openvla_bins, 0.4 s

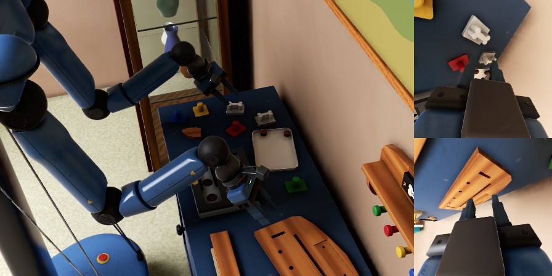R 151 189 1432, 61 70 37, 31 -64 70, 37. L 74 -134 1841, 65 54 53, 69 -71 -13, 32. Base. Camera 1198, -8 -75 -65

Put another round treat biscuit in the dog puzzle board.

128 128 128 128 128 128 100 138 136 121 167 159 158 87 128 128 128
